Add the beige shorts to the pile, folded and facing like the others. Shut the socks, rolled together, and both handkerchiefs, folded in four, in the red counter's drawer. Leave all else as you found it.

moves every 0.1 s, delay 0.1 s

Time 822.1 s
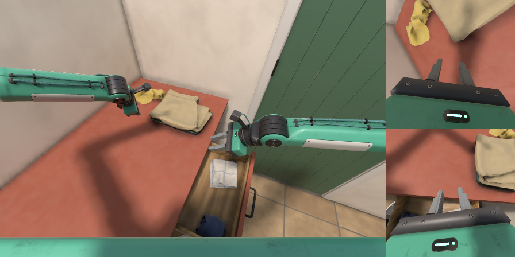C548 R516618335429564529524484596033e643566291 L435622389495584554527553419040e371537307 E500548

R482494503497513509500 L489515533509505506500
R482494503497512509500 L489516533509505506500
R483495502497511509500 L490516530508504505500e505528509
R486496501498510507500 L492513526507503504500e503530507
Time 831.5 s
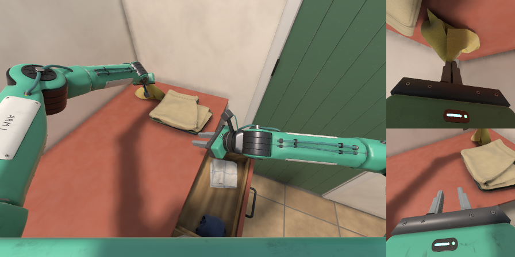C548 R504614337427550547554500584033e635586295 L434625449490571570401500485002e407553329 E500548

L491460480498489500500
L491460479498489500500
L490462477497489499500
L490465477497488499500
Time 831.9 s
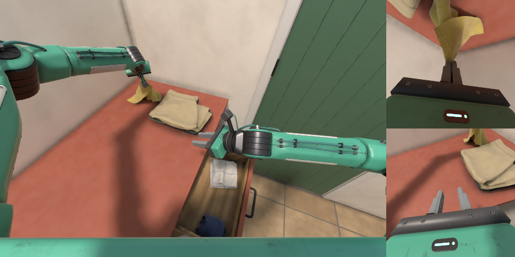C548 R504614337427550547554500584033e635586295 L431608441479573565405500469002e401539325 E500548

L490465475497486499500e496476491
L490465472497485498500e496476491
L489466470497485498500e494479490
L488466468497485498500e494479489
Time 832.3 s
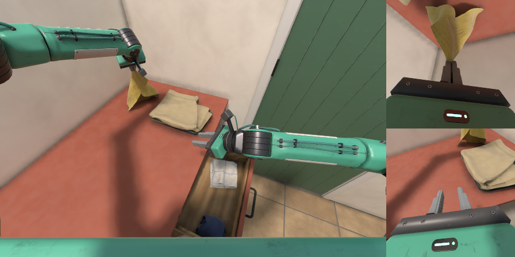C548 R504614337427550547554500584033e635586295 L426594430469576557413501451002e397529321 E500548

L489467467497485498500e495479489
L490469466497485497500e494481489
L490471465496484497500
L491474465496484498500
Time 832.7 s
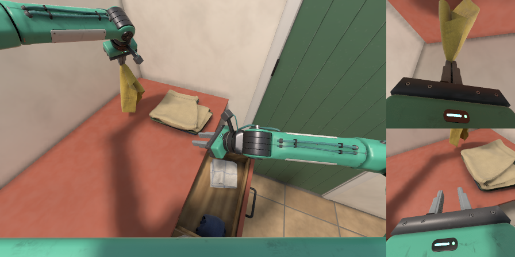C548 R504614337427550547554500584033e635586295 L421580417460579546425501433002e393519315 E500548

L492476465497484498500
L495478464498485497500e495486488
L498479462498485497500e496486488
L501480460498484496500e496487489
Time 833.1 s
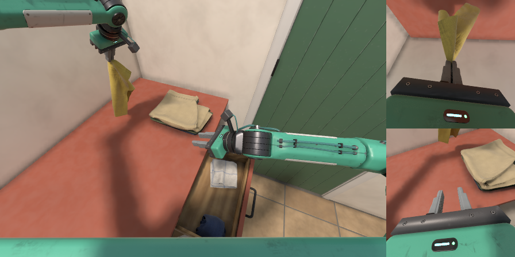C548 R504614337427550547554500584033e635586295 L418569402454582533443501418002e389512309 E500548

L506481458498484496500e496488489
L509483457498484496500e497489490
L512485457498484496500e499489491
L514486458498485497500
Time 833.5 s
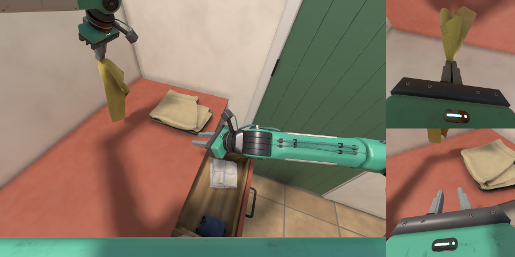C548 R504614337427550547554500584033e635586295 L419562387452585522460502408002e386506302 E500548

L516489460498485497500
L519491463498484496500
L522493465499484496500e506491497
L525494466499485496500e508490497
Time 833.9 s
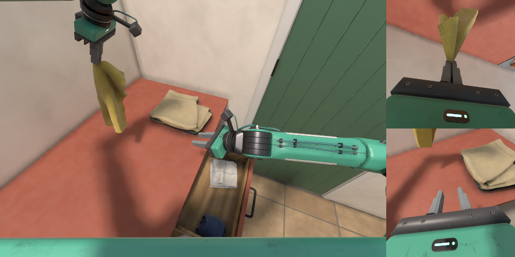C548 R504614337427550547554500584033e635586295 L426557368453588508485501401002e385502299 E500548

L528495466500485497500e510491499
L531495466500485497500e511491501
L529497470500487497500e511492502
L525498476499489497500e511494503
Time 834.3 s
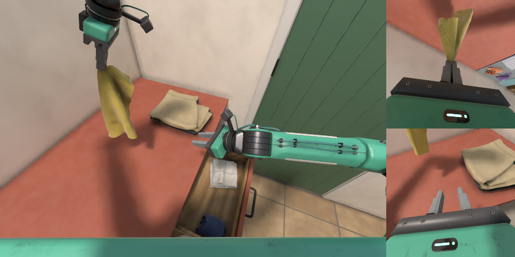C548 R504614337427550547554500584033e635586295 L437554353456590498507501400002e388497297 E500548

L520499482499492498500e510496503
L515499488500494498500e508497503
L508499493
hold
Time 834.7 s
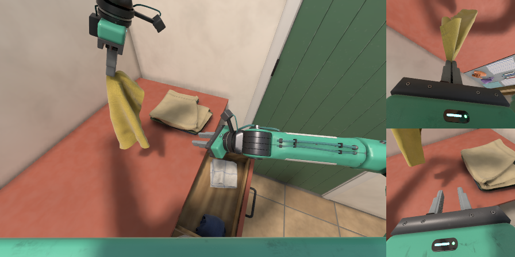C548 R504614337427550547554500584033e635586295 L446554345460591492520500402002e392495297 E500548

hold
L499500499
hold
hold
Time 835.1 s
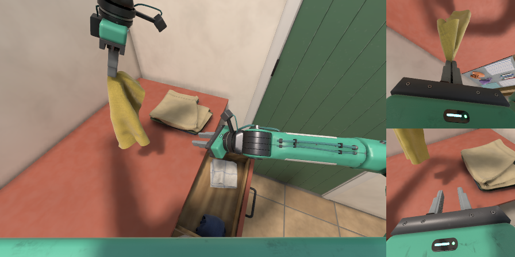C548 R504614337427550547554500584033e635586295 L447554345460591492521500402002e392495297 E500548

hold
hold
L499500499
hold
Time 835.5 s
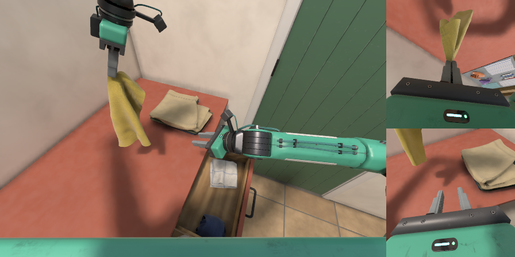C548 R504614337427550547554500584033e635586295 L447554345460591492521500402002e392495297 E500548

hold
hold
hold
hold
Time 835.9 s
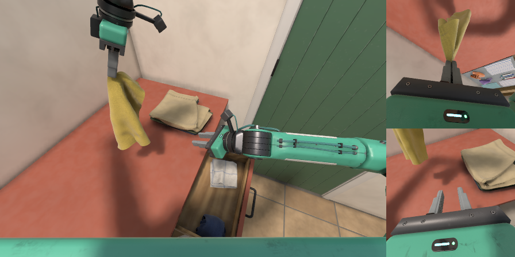C548 R504614337427550547554500584033e635586295 L447555345460591492521500402002e392495297 E500548

hold
hold
hold
hold
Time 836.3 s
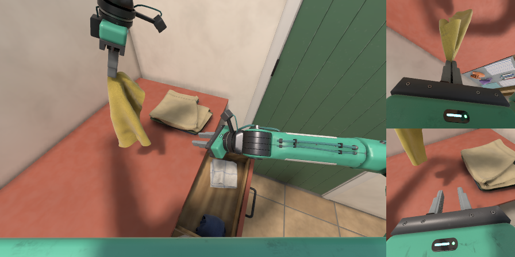C548 R504614337427550547554500584033e635586295 L447555345460591492521500402002e392495297 E500548

hold
hold
hold
hold
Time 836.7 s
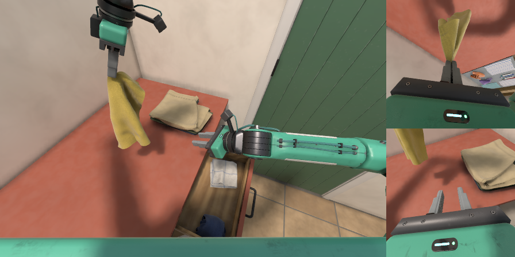C548 R504614337427550547554500584033e635586295 L447554345460591492521500402002e392495297 E500548

hold
hold
hold
hold
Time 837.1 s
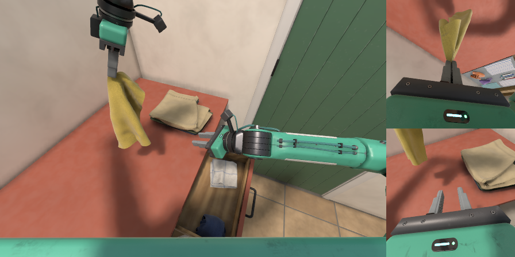C548 R504614337427550547554500584033e635586295 L447554345460591492521500402002e392495297 E500548

hold
hold
hold
hold
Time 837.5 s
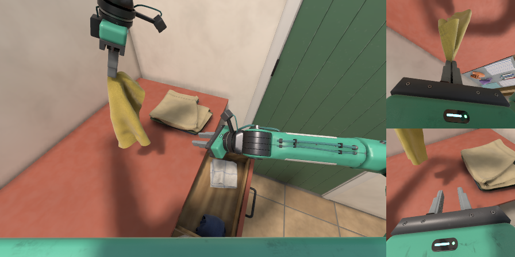C548 R504614337427550547554500584033e635586295 L447554345460591492521500402002e392495297 E500548

hold
hold
hold
hold
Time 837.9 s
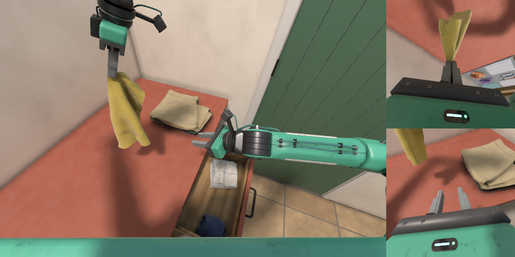C548 R504614337427550547554500584033e635586295 L447554345460591492521500402002e392495297 E500548

hold
hold
hold
hold
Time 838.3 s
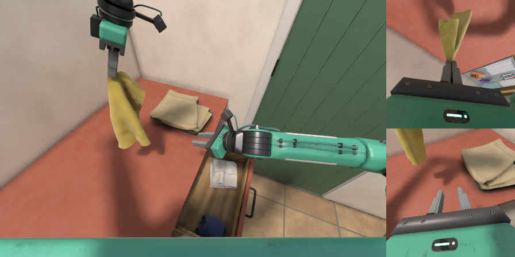C548 R504614337427550547554500584033e635586295 L447554345460591492521500402002e392495297 E500548

hold
hold
hold
hold
R499499499 L500499498500502500500
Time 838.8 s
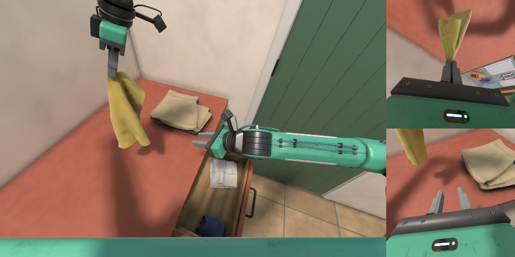C548 R504614337427550547554500584033e635586295 L447554345460591492521500402002e392495297 E500548

R498499499501498501500 L500498497500505500500
R497498498501497502500 L499498496500507500500
R497498498501496502500 L499498495500510500500
R495498498502495503500 L499498495500513500500
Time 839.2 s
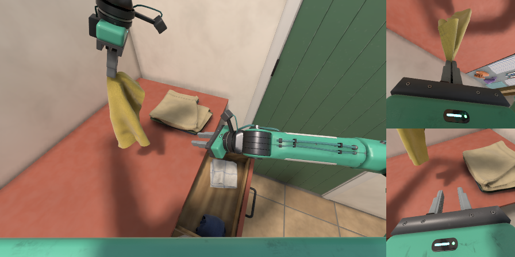C548 R503614337425548546552500585033e635586295 L447554344460591494515500401002e391495297 E500548

R494498499502494503500 L499497494500515500500
R494499499502494504500 L499497494500516500500e495500495
R495498498502494504500 L499497494500516500500
R495498498502494504500 L500497494500516500500
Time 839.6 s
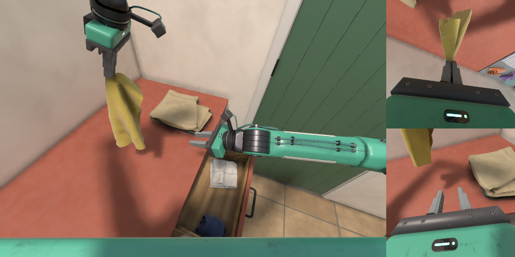C548 R501613337420544540545500589033e636585295 L446553343459591503493500400002e388495295 E500548

R495497499502494504500 L500497494500516500500
R494498498501493504500 L499498494500516500500
R494498498501493503500 L499497494500516500500
R494498498502494503500 L499497493500516500500e491502494
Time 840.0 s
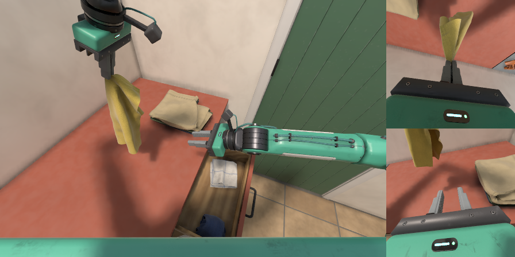C548 R498613337413537532535500594033e636582296 L446552340462591514466500406002e384497293 E500548

R494498498502494504500 L499497493500516500500
R494498498501494504500 L499497494501516500500
R494497498501494504500 L499497494500516500500
R494497498501493504500 L499498494500516500500
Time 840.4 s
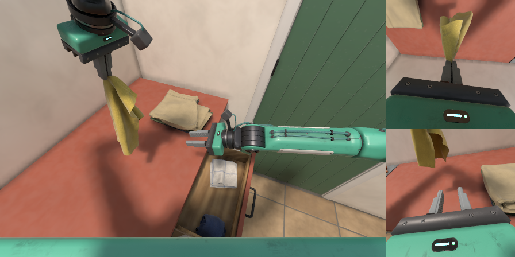C548 R496612337409532525526500596033e635578299 L446551338466591523445500417002e379498290 E500548

R494498498501493504500 L499497494500516500500
R494498499501494504500 L499497494500516500500e490505493
R494498498501494504500 L499497494500516500500
R495497498501494504500 L500497493500516500500
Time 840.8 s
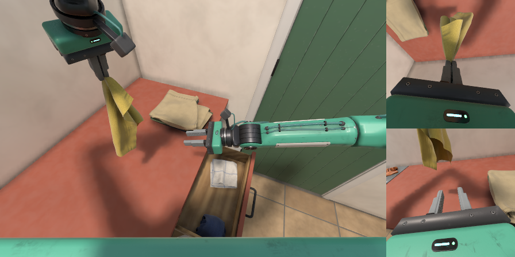C548 R493611336405525516517500599033e632569304 L446550336473591530426500432002e375501287 E500548

R495498498500494504500 L499497493500516500500
R494498498500494504500 L499498494500516500500
R494498498501493504500 L499498494500516500500
R495498498501494504500 L500497494500516500500
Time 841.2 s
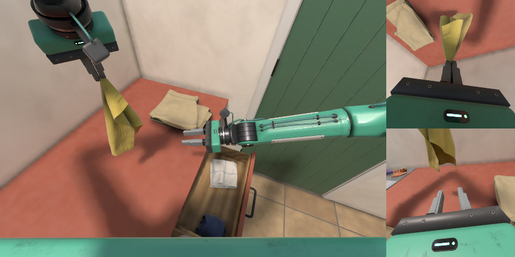C548 R491611336402519507507500600033e627562309 L446550334481591536412500452002e369504284 E500548

R495498498500494504500 L500497494500515500500e490507493
R495498498500494504500e485489511 L500497494500516500500e490507492
R494497498500493504500e485491511 L500496494501516501500
R494498499500494504500e485495510 L499497494500516500500
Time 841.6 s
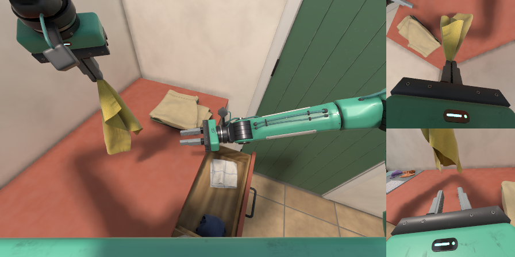C548 R489610336401514498498500600033e622558313 L445549332490591539403500474002e364508281 E500548

R495498498500494504500e486498509 L500497494500516500500
R495497498500494504500 L499497494500516500500
R495498498499493504500 L500497493500516500500
R495498498499493504500 L500497493500516500500
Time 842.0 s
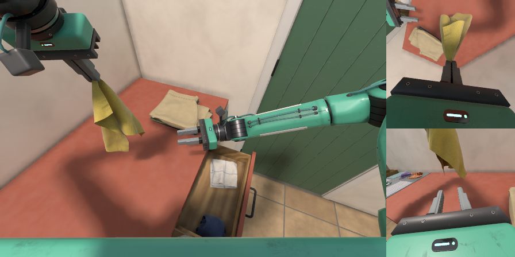C548 R486610335401507489489500599033e617557317 L445548330499591541400500498002e360512278 E500548

R495498498500494504500 L500498494500516500500
R496498498500495503500 L500498495500514500500
R497498498499496503500 L501498495500511500500
R498498499499497503500 L501498496500508500500
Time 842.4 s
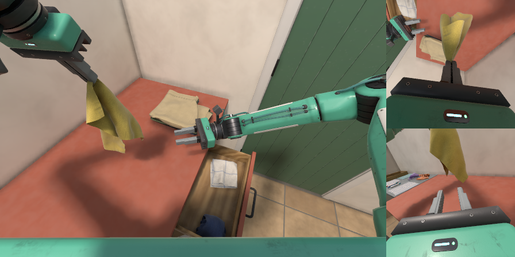C548 R484609335402502480480500598033e612557320 L445547328508591540402500520002e356517275 E500548

R499499499500498502500 L501498497500506500500
L500498498500504500500
R500499499
hold
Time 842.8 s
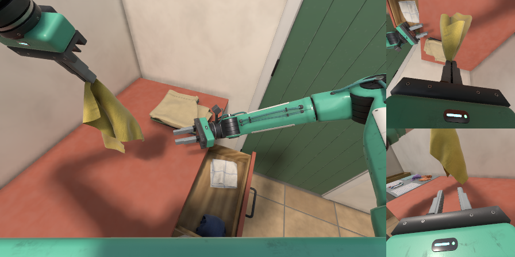C548 R484609335403500478478500597033e611558320 L445547327512591539404500528002e354519274 E500548

hold
hold
hold
R501499499 L502499498
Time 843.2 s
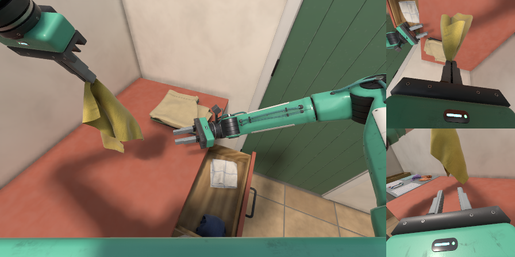C548 R484609335403500478478500597033e610558321 L445547327512591539404500528002e354519274 E500548

hold
hold
R501499499
hold
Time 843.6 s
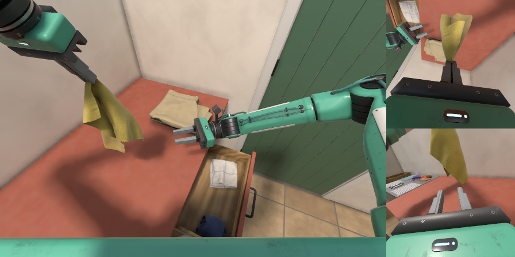C548 R484609335403500478478500597033e610557321 L445547327512591539404500527002e354519274 E500548

hold
hold
hold
hold
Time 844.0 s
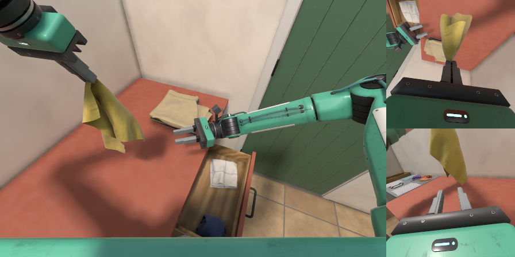C548 R484609335403500478478500597033e611557320 L445547327512591539404500528002e354519274 E500548

hold
hold
hold
hold
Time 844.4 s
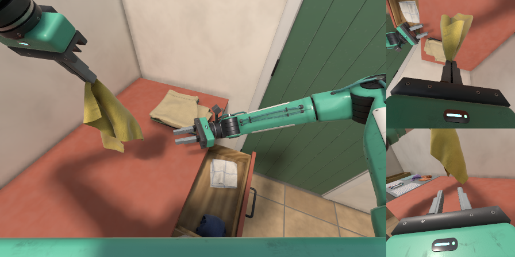C548 R484609335403500478478500597033e611557320 L445547327512591539404500527002e354519274 E500548

hold
hold
hold
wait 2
R499499496500501500500
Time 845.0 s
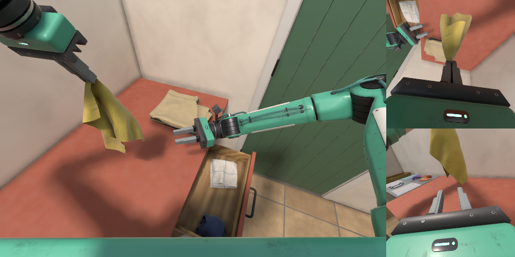C548 R484609335403500478478500597033e611557320 L445547327512591539404500527002e354519274 E500548

R496499493500503500500
R492500491500506500500
R489500488500508500500
R485499486500510500500
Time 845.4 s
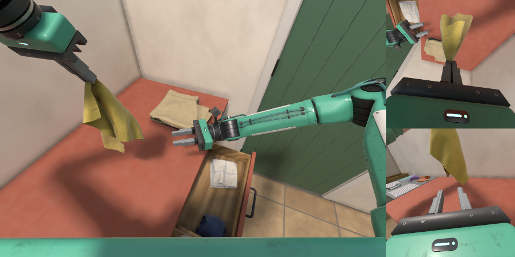C548 R482609333402500482482500598033e612560320 L445547327512591539404500528002e354519274 E500548

R482499485500511500500
R479500484500512500500
R479500485500512500500
R482500487500510500500e499572475
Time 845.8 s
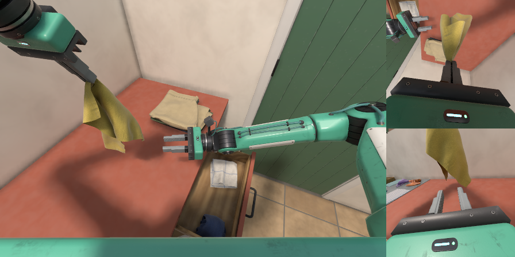C548 R474609327400500498498500600033e616578315 L445547327512591539404500528002e354519275 E500548

R485500490500508500500
R484499490500506501500
R481500489500507501500e473581455
R478500490501509500500e461580450 L501499499
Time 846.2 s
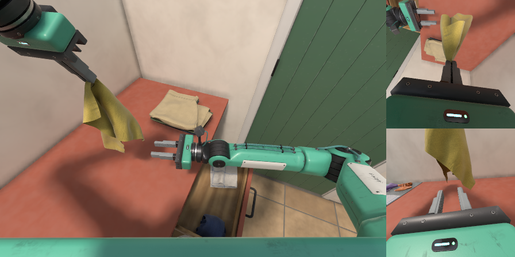C548 R466609323401500510510500599033e612610302 L445547327512591539404500528002e354519275 E500548

R476500492500510500500 Le502497500
R477499493500509500500
R480499494500507500500
R485500496500506501500
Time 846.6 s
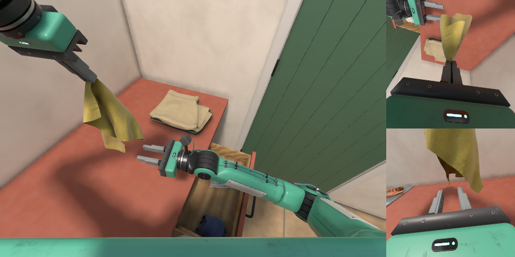C548 R456609320403500523523499597033e595639283 L445547327512591539404500527002e355519274 E500548

R490499497500504501500
hold
hold
hold
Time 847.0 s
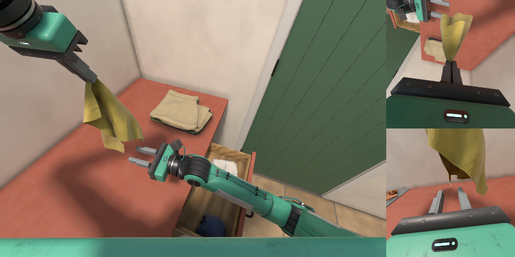C548 R451609319404500529529500596033e586646276 L445547327512591539404500527002e355519275 E500548

hold
hold
hold
hold
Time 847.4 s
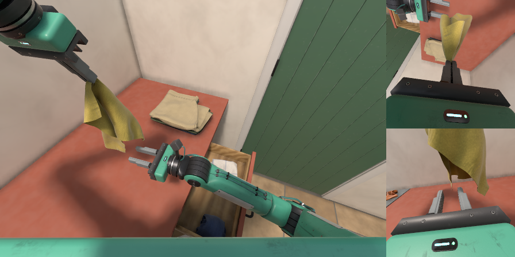C548 R451609319404500529529500596033e586645276 L445547327512591539404500527002e355519274 E500548

hold
hold
hold
hold
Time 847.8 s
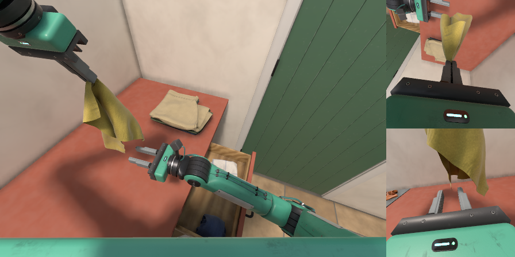C548 R451609319404500529529500596033e586645276 L445547327512591539404500527002e355519274 E500548

hold
hold
R497499501
R492499502500499500500
R487500503500498500500
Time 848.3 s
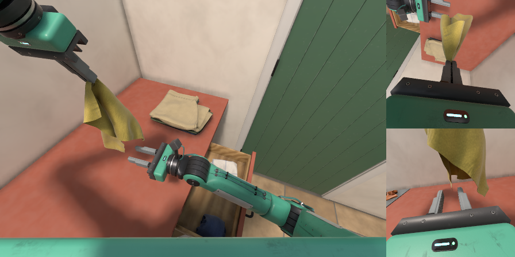C548 R450609320404500529529500596033e585645277 L445547327512591539404500527002e355519274 E500548

R483499504500498500500
R482499505500498500500
R483499505500498500500
R486499504500498500500
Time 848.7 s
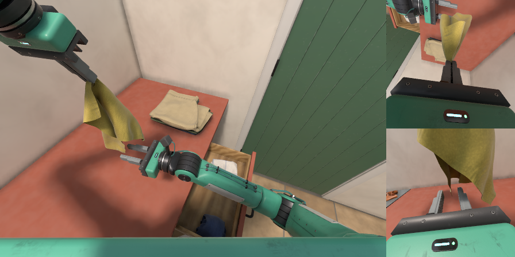C548 R443609322403500526526500597033e580644282 L445547327512591539404500527002e355519274 E500548

R490499502
hold
R500499499
hold
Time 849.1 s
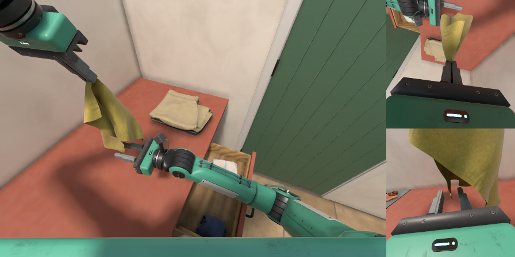C548 R439609323403500524524500597033e576642285 L445547327512591539404500527002e355519274 E500548

R501499499500500500481
hold
hold
hold
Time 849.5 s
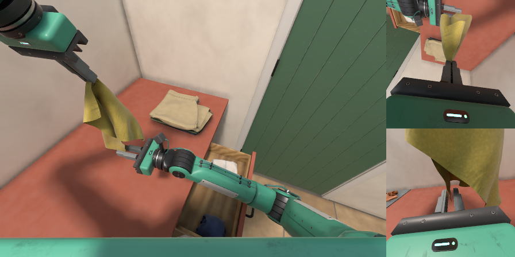C548 R439609324403500524524500597014e576642286 L445547327512591539404500528002e355519274 E500548

R501499499500500500486
hold
hold
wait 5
R505499498500500498500 L499499500
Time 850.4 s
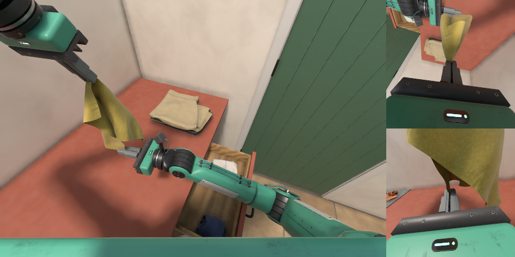C548 R439609324403500524524500597002e576642286 L445547327512591539404500527002e355519274 E500548

R508498497499500496500 L497498501500499499500
R512496497498500493500 L494499503499499498500
R515494496498501490500 L492499504498499498500
R519492495497501488500 L489500506498499497500
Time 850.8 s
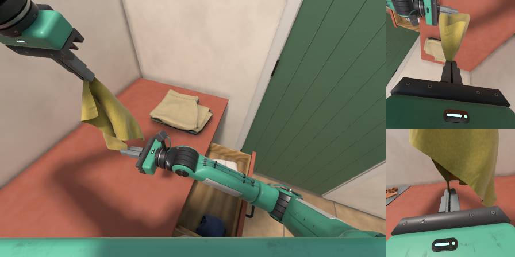C548 R443608323403508524525500597002e578641286 L443547329513591538404503526002e354520274 E500548

R521489495497501486500 L487502507498498496500
R522488495496501485500 L487503507498498496500
R522486495496502484500 L488504506498498496500
R522485495496501484500 L489505506498498496500
